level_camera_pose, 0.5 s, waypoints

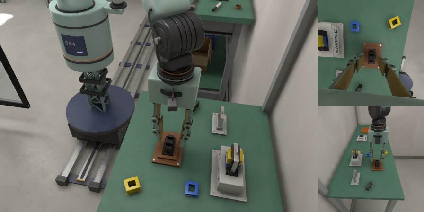R 42 601 483, 0 100 0, -97 0 25, 58. Camera 676, 1 70 71, 100 -1 0
R510650371500600500403500525058

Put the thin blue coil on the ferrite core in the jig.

R516648358500600500431500572061
